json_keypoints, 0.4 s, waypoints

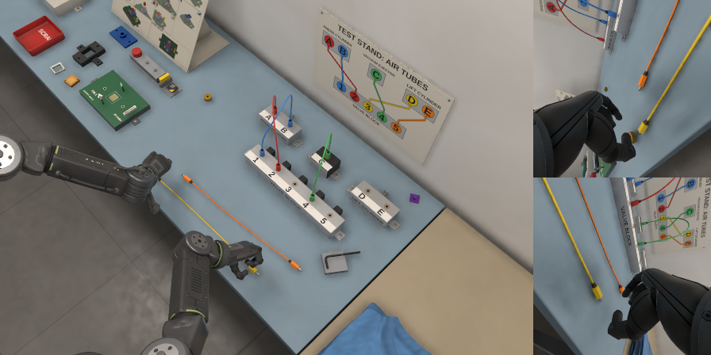R 665 -154 53, 6 -56 -83, 100 10 0, 14, tips 14 20 90, 15 58 91, 5 37 63, -8 34 55, -18 32 50. L 653 243 53, -5 56 -83, -100 -9 0, 14, tips 14 -21 91, 14 -58 92, 5 -37 62, -8 -34 55, -18 -33 50. Base. Camera 402 -510 1235, 34 39 -86, 74 -67 -1
{"right": {"points": [658.4, -87.2, 152.4, 648.2, -155.5, 52.8, 682.4, -152.1, 52.9], "thumb": [14.3, 20.5, 90.4], "index": [14.5, 58.3, 91.1], "middle": [4.8, 36.5, 62.7], "ring": [-8.3, 33.8, 55.2], "little": [-18.2, 32.5, 49.7]}, "left": {"points": [659.1, 176.0, 152.1, 635.7, 241.7, 53.0, 669.5, 244.9, 53.0], "thumb": [13.6, -20.8, 90.8], "index": [14.3, -58.0, 91.9], "middle": [5.4, -36.8, 62.3], "ring": [-8.1, -33.6, 55.1], "little": [-17.5, -32.6, 49.7]}, "base": [0.0, 0.0, 0.000]}

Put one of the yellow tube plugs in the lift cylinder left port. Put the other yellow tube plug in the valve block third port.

{"right": {"points": [671.5, -72.5, 96.2, 657.6, -140.9, -2.9, 691.7, -139.4, -2.9], "thumb": [14.2, 20.3, 90.4], "index": [14.6, 57.4, 91.0], "middle": [4.7, 36.6, 62.8], "ring": [-8.4, 33.8, 55.0], "little": [-17.9, 32.4, 49.6]}, "left": {"points": [659.3, 188.3, 96.5, 638.3, 254.8, -2.7, 672.7, 256.6, -2.8], "thumb": [14.0, -20.5, 91.2], "index": [13.6, -57.8, 91.8], "middle": [5.4, -36.8, 62.2], "ring": [-8.2, -33.6, 55.1], "little": [-17.3, -32.6, 49.8]}}
